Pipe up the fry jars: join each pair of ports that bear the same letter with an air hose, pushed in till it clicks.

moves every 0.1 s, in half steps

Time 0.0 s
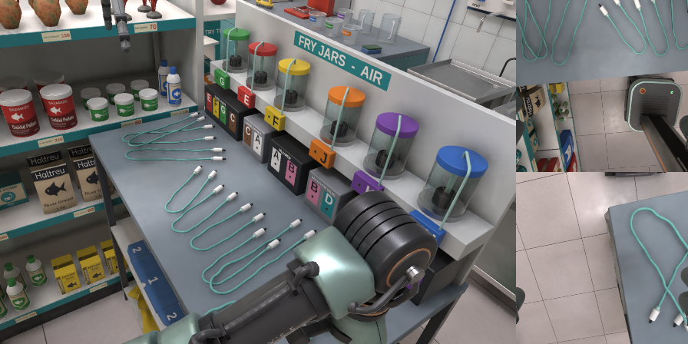C536 R533620312500600500458500591126t500425646i512574647m488574647e464586280 L433564457500600500542500409126t500575645i512426647m488426647e357485441

R499498498 L498498496
B501504499
B504513497
L496498500 B508525494
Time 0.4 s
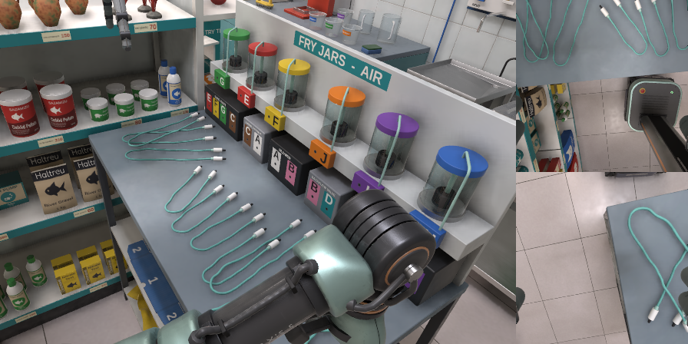C536 R533620313500600500459500591126t500425646i512574647m488574647e464586282 L434563458500600500541500409126t500575645i512426647m488426647e358485444

B512537492
B515548489
B518555488
B519558487
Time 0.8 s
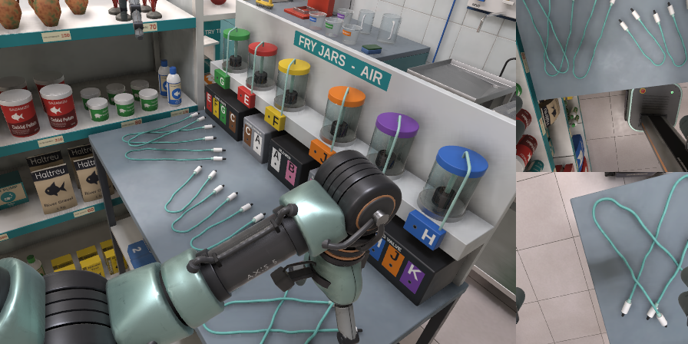C536 R530620332500600500462500592126t500425646i512574647m488574647e461586300 L436564481500600500538500408126t500575645i512426647m488426647e359485465

B519559486
B519558486
B517552488
B514544490
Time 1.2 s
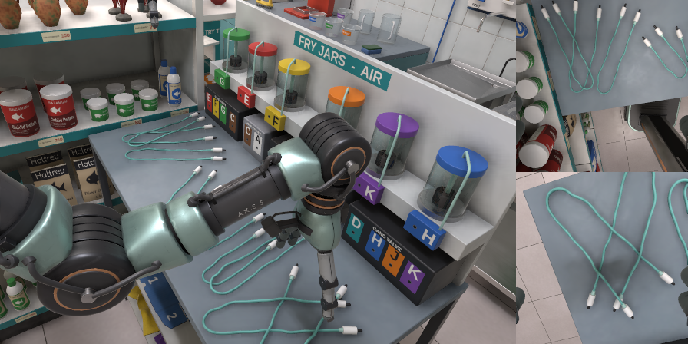C536 R528620352500600499466500594126t500425646i512574647m488574647e457586323 L440564504500600499534499406126t500575645i512426647m488426647e363485492

R498500492 B511534492
B507524495
B503511498
hold
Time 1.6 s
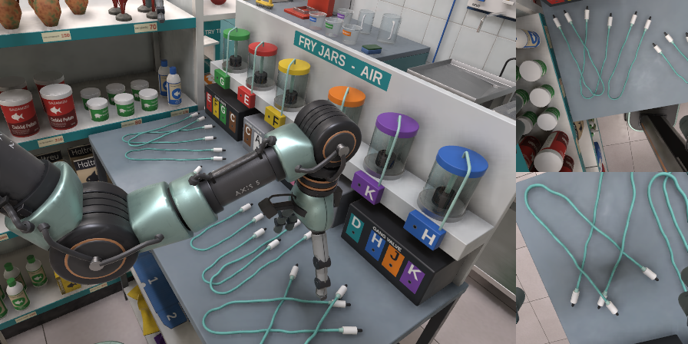C536 R528620359500600499467501594126t500425646i512574647m488574647e456586333 L441564513500600499533499406126t500575645i512426647m488426647e364485503

L497494488
hold
hold
hold
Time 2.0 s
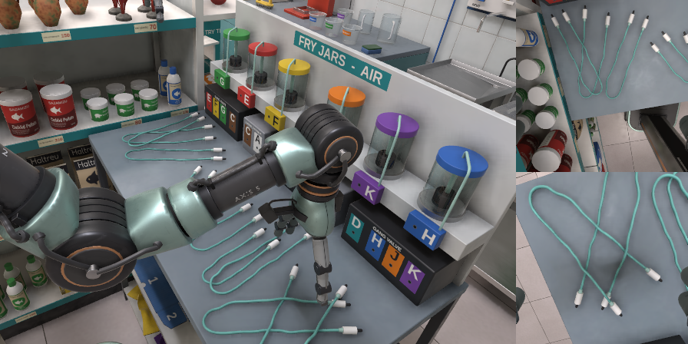C536 R528620357500600500467500594126t500425646i512574647m488574647e456586333 L441564511500600500533500406126t500575645i512426647m488426647e364485503

hold
hold
hold
hold
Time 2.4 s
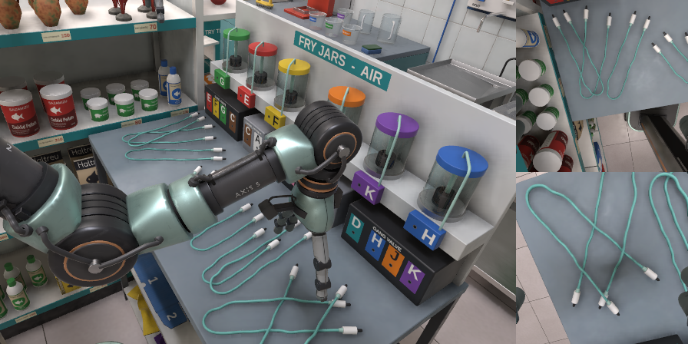C536 R528620358500600500467500594126t500425646i512574647m488574647e456586333 L441564512500600500533500406126t500575645i512426647m488426647e364485503

hold
R499498498 L498500496
L503510492496498497500
L508520480489494492500
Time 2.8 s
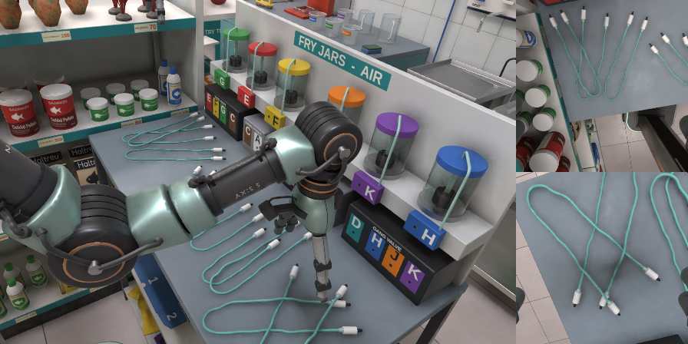C536 R528620358500600500467500594126t500425646i512574647m488574647e456586333 L442566510501600498534497406126t500575645i512426647m488426647e365485503

L515532466483492488500
L520540455480488485500
L524546444474484483500
L530550433468480480500
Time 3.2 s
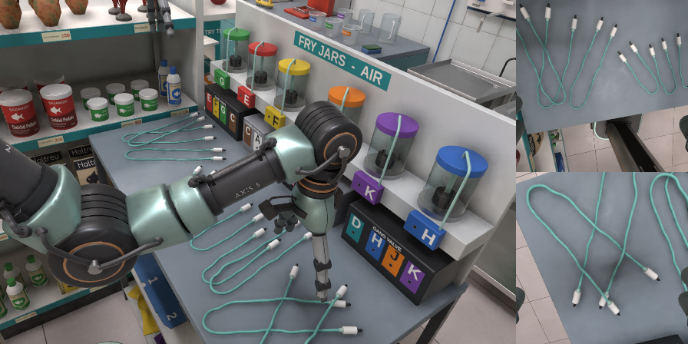C536 R528620358500600500467500594126t500425646i512574647m488574647e456586333 L448575500514597481542477412126t500575645i512426647m488426647e364493506

L535552421462474476500
L537548416457468476500
L538544413451460477500
L538534413447456477500
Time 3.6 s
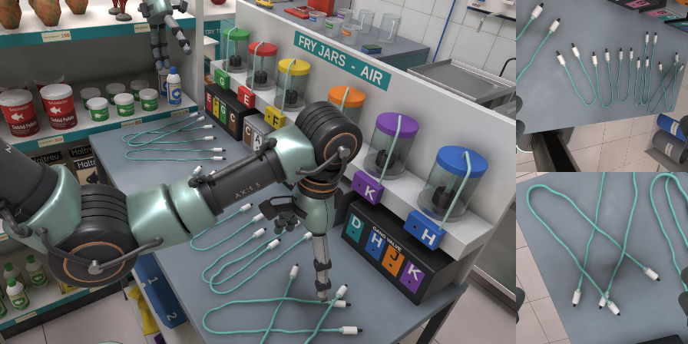C536 R528620358500600500467500594126t500425646i512574647m488574647e456586333 L457586481538582457555443440126t500575645i512426647m488426647e361507509

L536524418443452478500e471592499
L535516425440446482500e467588491
L532508438438442485500e461590483
L528502456437438488500e459590475
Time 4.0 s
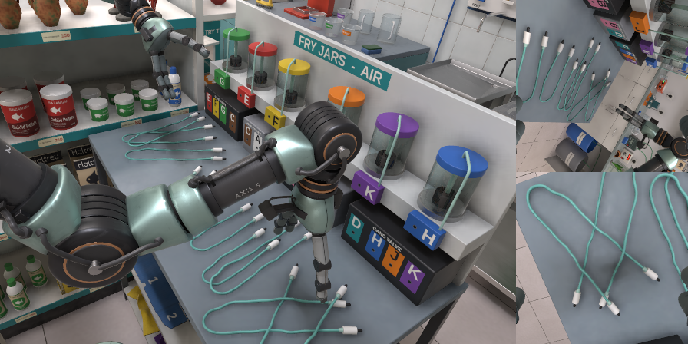C536 R528620358500600500467500594126t500425646i512574647m488574647e456586333 L466588467567552448560420498126t500575645i512426647m488426647e354527508

L522500472435434489500e453588467
L514500487437436493500
L504502503437434497500
L494508516436434500500
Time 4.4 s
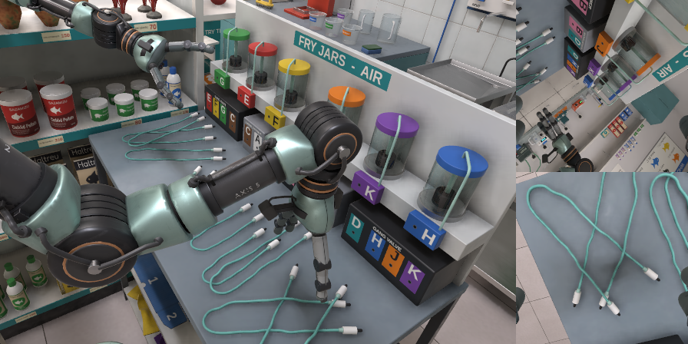C536 R528620358500600500467500594126t500425646i512574647m488574647e456586333 L469589466591528468542433561126t500575645i512426647m488426647e343545499

L484516523441436502500
L476520529443436501500
L466524532448440503500
L459528531453446505500
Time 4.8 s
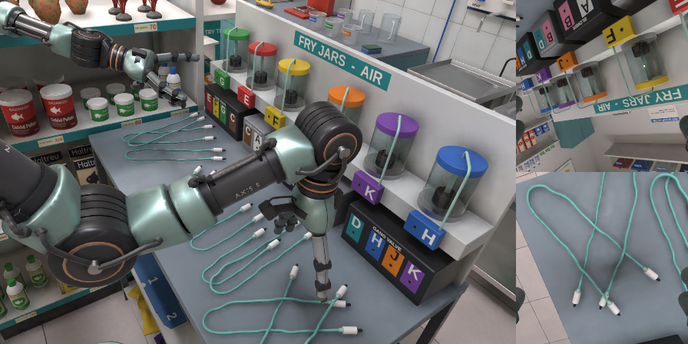C536 R528620358500600500467500594126t500425646i512574647m488574647e456586333 L464594473597524502506468594126t500575645i512426647m488426647e333557486

L457530527458452505500
L458528524462456505500
L460526519469462506500
L466522512476470505500
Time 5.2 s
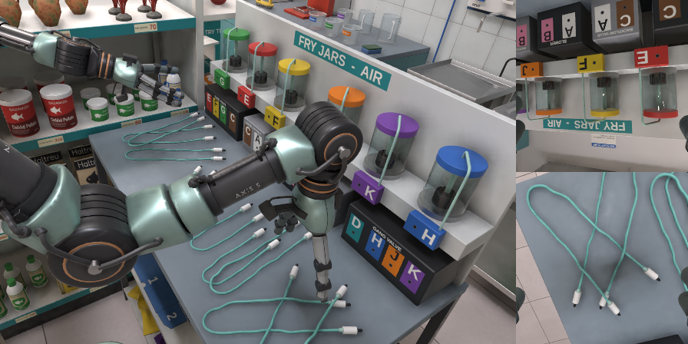C536 R528620358500600500467500594126t500425646i512574647m488574647e456586333 L456601479592531525476493597126t500575645i512426647m488426647e326561477

L473516508483478501500
L478512506489484501500
L487504502494492501500
hold
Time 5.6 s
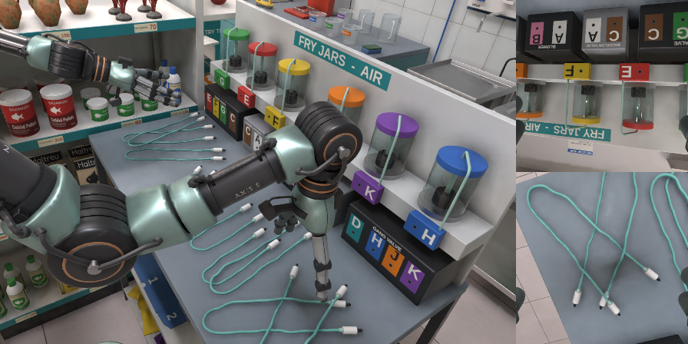C536 R528620358500600500467500594126t500425646i512574647m488574647e456586333 L452603480589534531467501594126t500575645i512426647m488426647e324563472

L499498498
hold
hold
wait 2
L496496497
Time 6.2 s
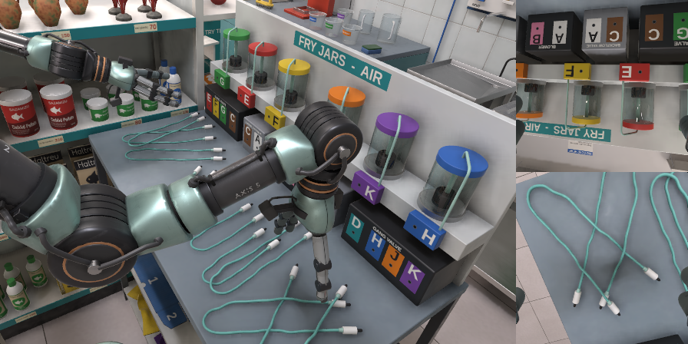C536 R528620358500600500467500594126t500425646i512574647m488574647e456586333 L452603480589534531467500594126t500575645i512426647m488426647e324563472

hold
L496496497
hold
hold
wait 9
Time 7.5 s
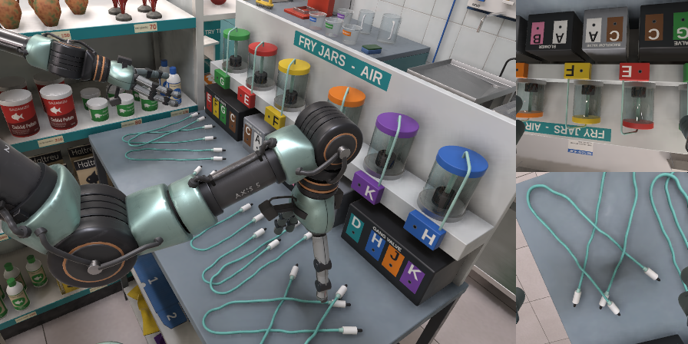C536 R528620358500600500467500594126t500425646i512574647m488574647e456586333 L452603480589534531467500594126t500575645i512426647m488426647e324562473

R494488512509488496500 L498498510508488498500t500497500i500503500m500503500
R489474528519474493500 L497498526515472499500t500489500i500511500m500511500
R481460540526460490500 L494496547515452508500t500488500i500512500m500512500
R479450554532448487500 L493494565511438519500t500490500i500511500m500511500
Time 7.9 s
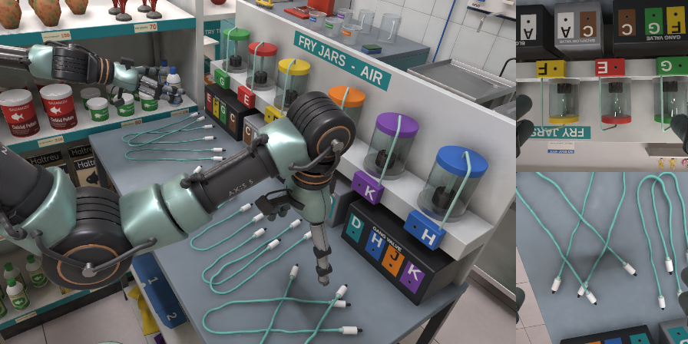C536 R526615364504599512450491586126t500425646i512574647m488574647e454587333 L451603487580532551448492585112t500565646i512436647m488436647e326576455

R480448560532444487500 L496494562501446535500t500493500i500511500m500511500
R482446564532442487500 L500496555490460549500t500494500i500511500m500511500
R481446567529442486500 L500496547475474550500t500494500i500511500m500511500
R478444570530440484500 L497498541463480544500t500494500i500511499m500511499
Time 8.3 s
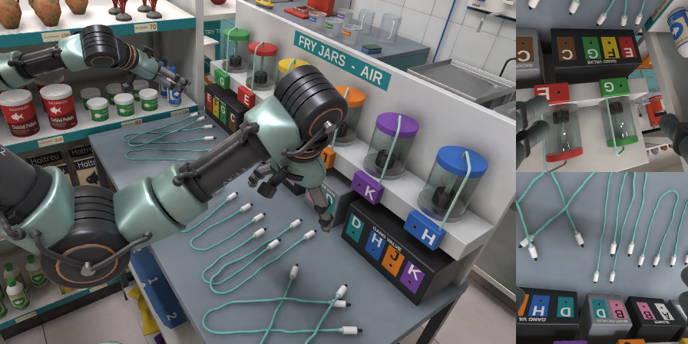C536 R522603378504593536418482554126t500425646i512574647m488574647e454587335 L451603499547556568429477567090t500557646i512449647m488449647e346589453

R476444567529442482500 L494496547457486545500t500493500i500511494m500511494
R477448560526448485500 L493494559458488547500t500492500i500512489m500512489
R480452556523452487500 L491492564457492545500t500491498i500512485m500512485
R485456552523456487500 L493494559454502538500t500491495i500511490m500511490
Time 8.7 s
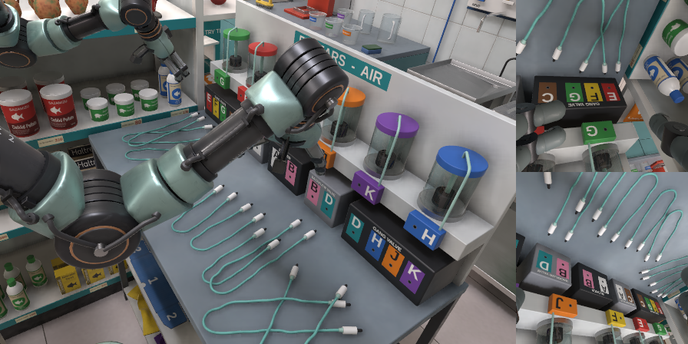C536 R517592393496584553402487514126t500425646i512574647m488574647e456585340 L449603512518585549432474569065t500548646i512466636m488466636e364579482

R485458547523460487500 L494494556453508531500t500491491i500510494m500510494
R485462543521464488500 L494494547457512525500t500490488i500510498m500510498
R487466537520468486500 L494494538460516519500t500489488i500506499m500506499
R489478523515478489500 L495496522472512511500t500491492i500505500m500505500
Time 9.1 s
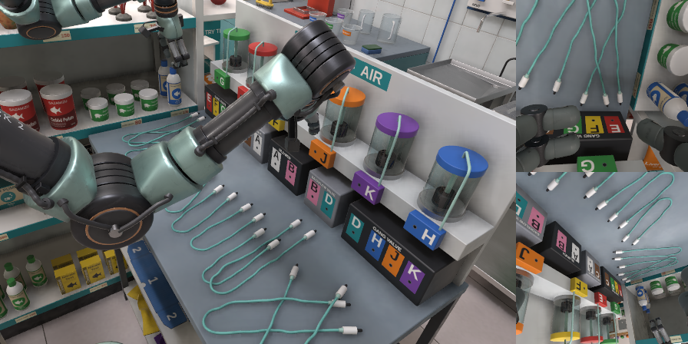C536 R515584404488576563401497484126t500425646i512574647m488574647e458582344 L448602522501598518443486581039t500534633i512477630m488477630e373567494

R494488510508490494500 L497496508487506504500t500493497i500504500m500504500
Lt500494499
Lt500495500
R499498494 Lt500496500
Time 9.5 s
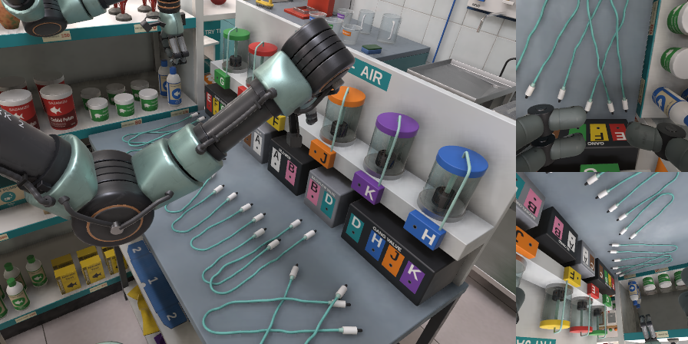C536 R514583406487574565402500480126t500425646i512574647m488574647e458581345 L448602524500599512445490583028t500525629i512480630m488480630e374566495

R498502496 L498502496502500499500t500497500
R499512498e502514499 L499512498t500496499i500503499m500503499e504518498
R499528498e503530501 L499526498t500491496i500508497m500508497e504534498
R498540496e502540499 L498540496t500498500i500501500m500501500e504544498
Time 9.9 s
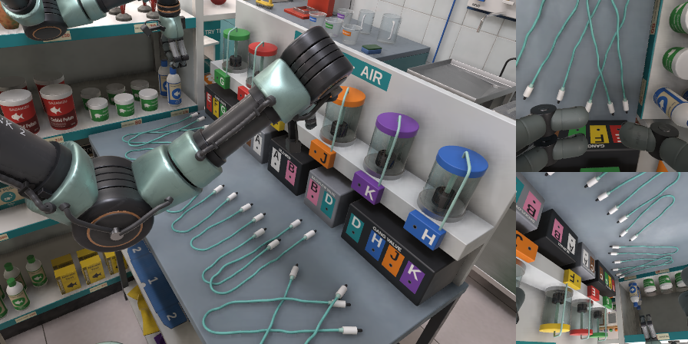C536 R514586405487574565402500480126t500425646i512574647m488574647e458585344 L448606524500599513445489583019t500520628i512484629m488484629e374570495

R498550496e498544496 L498550496i500497501m500497501e504548494
R498550496e498544496 L496548497t500503502e504548494
R498540496e502540499 L496538497i500497501m500497501e504544498
R498538496e502540499 L496538497e504544498
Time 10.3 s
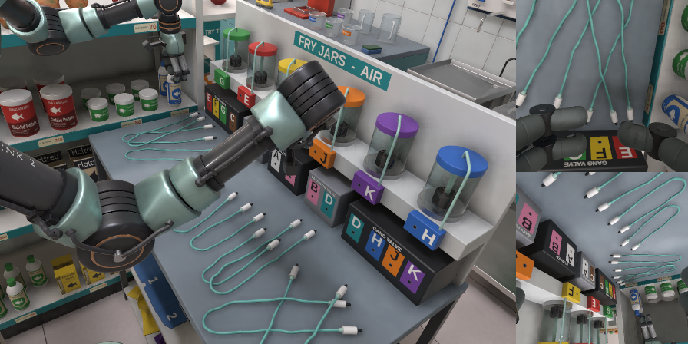C536 R514597405487574565402500480126t500425646i512574647m488574647e457594344 L448616524500599513445489583022t500520629i512481630m488481630e374579495

R498536496e503540501 L498538496e505544497
R499538498e503540501 L499536498e505544497
R499538498e503540501 L499536498e506542499
R499538498e502540499 L496538497e504544498
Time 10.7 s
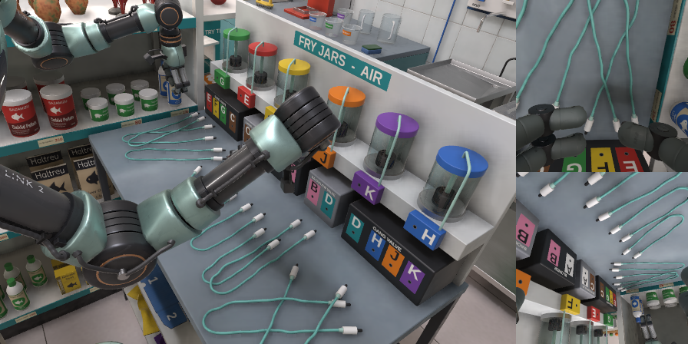C536 R514606405487574565402500480126t500425646i512574647m488574647e458603344 L448625524500599513445489583023t500521629i512481630m488481630e374588495

R498532496e504538500 L496532497e504540500
R498520496e507530501 L498518496e505532502
hold
hold
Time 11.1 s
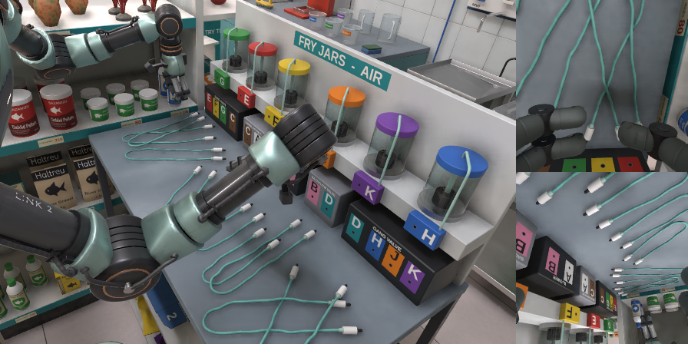C536 R514611405487574565402500480126t500425646i512574647m488574647e458609344 L448630524500599513445489583023t500521629i512481630m488481630e374594495

hold
hold
hold
L506512513499496498500
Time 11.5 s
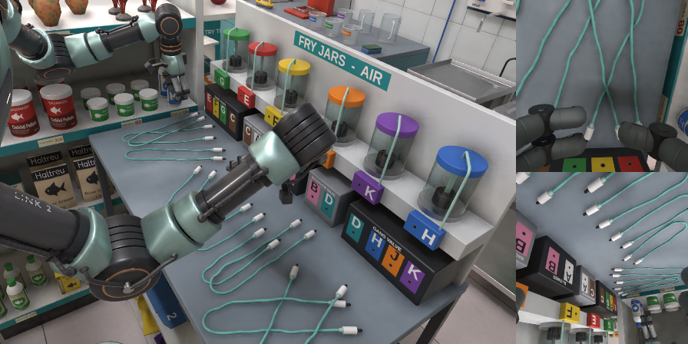C536 R514611405487574565402500480126t500425646i512574647m488574647e458609344 L448630523500599513445489583023t500521629i512481630m488481630e374594495

L514526529500492496500
L524542546499486494500
L533554560498484492500
L536560565500482491500
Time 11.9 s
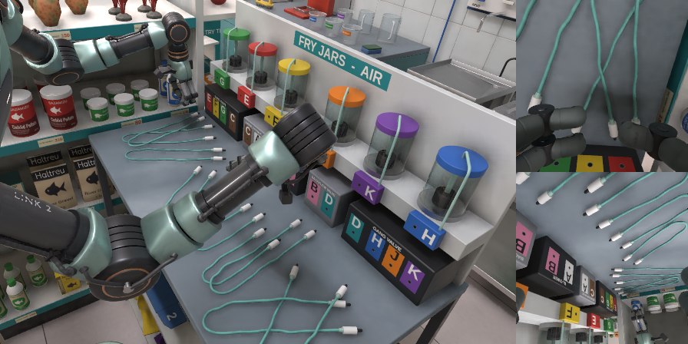C536 R514611405487575565402500480126t500425646i512574647m488574647e458609344 L453639533503599511437493578023t500521629i512481630m488481630e381597493

L536560565502480490500
L536558565502480490500
L535554563500482491500
L526544550500486491500
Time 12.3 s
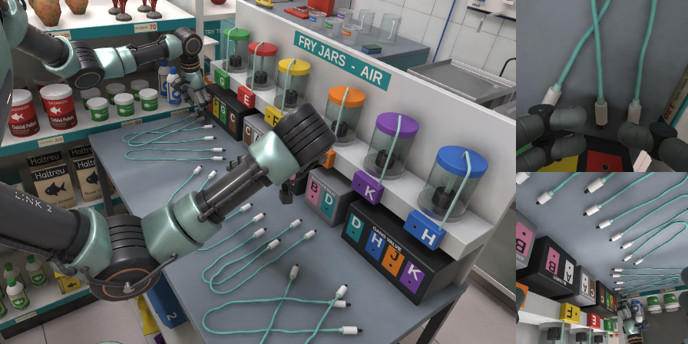C536 R514611405487575565402500480126t500425646i512574647m488574647e458609344 L462653548508599511427498568023t500521629i512481630m488481630e396597490

L517528532502490495500
L508512516503494496500
hold
hold
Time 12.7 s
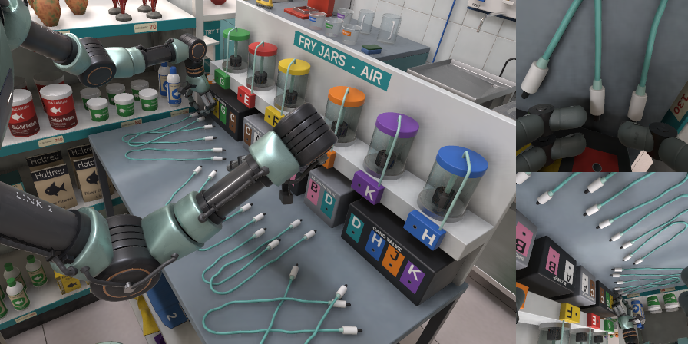C536 R514611405487574565402500480126t500425646i512574647m488574647e458609344 L464657553510599512423500564023t500521629i512481630m488481630e401594490

hold
L485496478499498498500t500499500
R499498498 L471500458499496498500t500496499i500502499m500502499
L469516457499496498500t500498500i500502500m500502500
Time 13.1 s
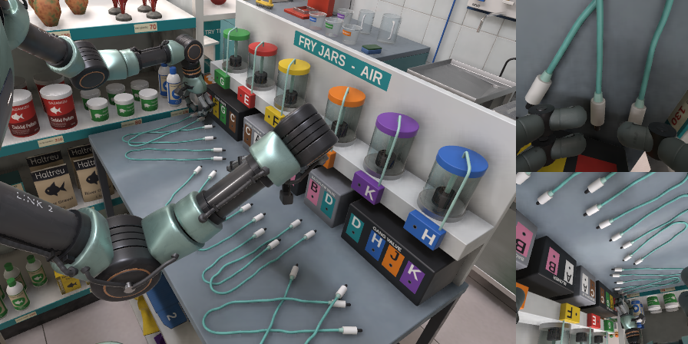C536 R514611405487574565402500480126t500425646i512574647m488574647e458609344 L461657549510599512422500563021t500519629i512481630m488481630e394598490

L475532466499496498500t500497499i500502499m500502499
L489532481t500494497i500505498m500505498
L497526493t500501501i500500501m500500501
L501520497i500499501m500499501
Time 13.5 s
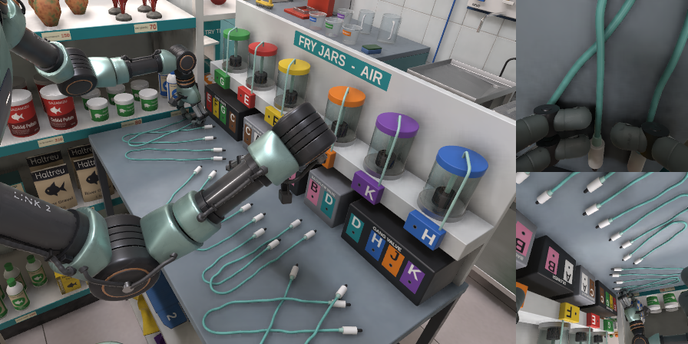C536 R514610405487574565402500480126t500425646i512574647m488574647e458609344 L458664545511599512421501562013t500515627i512484629m488484629e390601488

L501512497
L498504496
Li500499501
Li500499501
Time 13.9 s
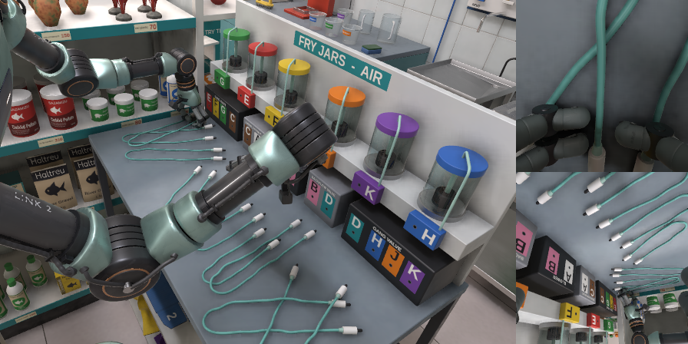C536 R514610405487574565402500480126t500425646i512574647m488574647e458609344 L458666544511599512421501562018t500518629i512483630m488483630e390601487

hold
hold
Lt500496500i500503501m500504500
Lt500495500i500504501m500505500
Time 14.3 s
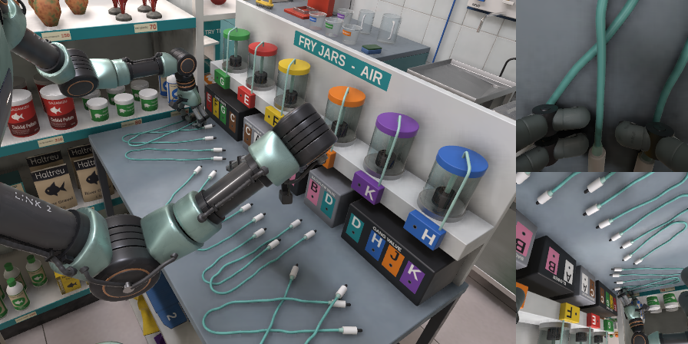C536 R514611405487574565402500480126t500425646i512574647m488574647e458609344 L458666544511599512421501562017t500518630i512483630m488483630e390601487

Lt500495500i500504501
Lt500496500i500505500m500505500
L497502499t500497500i500505500m500505500
Lt500497500i500505500m500505500
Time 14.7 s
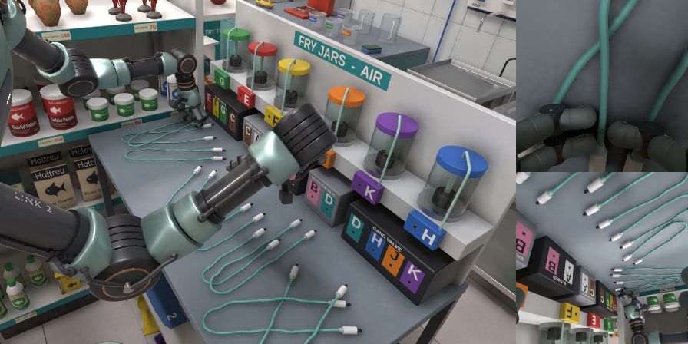C536 R514611405487574565402500480126t500425646i512574647m488574647e458609344 L459665544511599512421502562007t500513630i512488630m488489630e390601487

Lt500496500i500504501m500505500
Lt500496499i500504500m500505500
Lt500495499i500505500m500499500
Lt500500499
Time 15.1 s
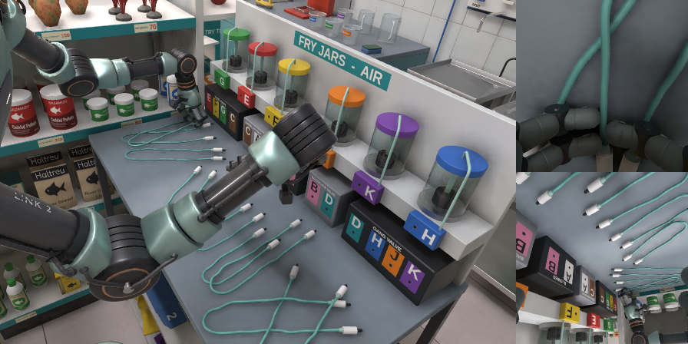C536 R514611405487574565402500480126t500425646i512574647m488574647e458609344 L459665544511599512421502562001t500510630i512491631m488492631e390601487

Li500505500m500499499
Lt500496497i500502498m500505498
Li500502498
L496496497
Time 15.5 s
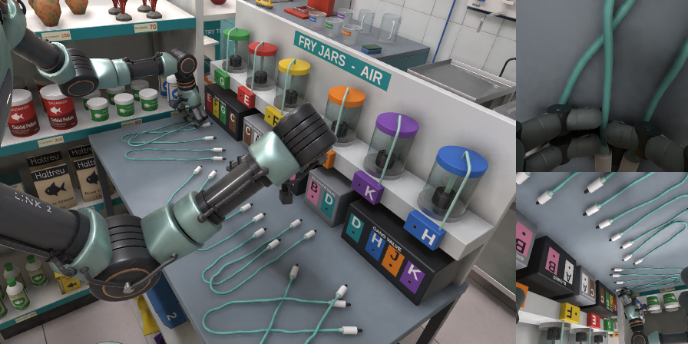C536 R514611405487574565402500480126t500425646i512574647m488574647e458609344 L459666544511599512421502562001t500510630i512492630m488493630e390601487

L496488495i500502499
L487488486500500500500
L480492476
L477494471
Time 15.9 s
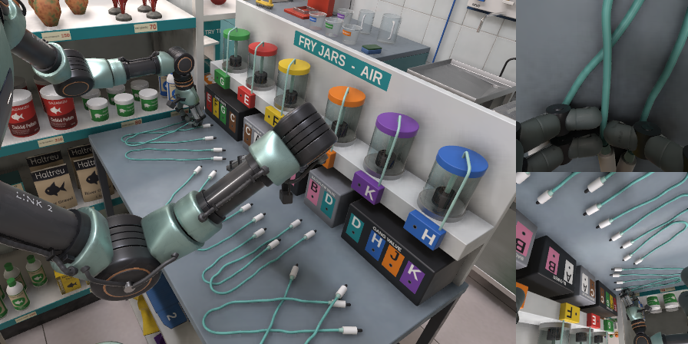C536 R514611406487574565402500480126t500425646i512574647m488574647e458609344 L456664542511599511421502562001t500510630i512492630m488493630e386602488

L481494474
L488496484
hold
hold
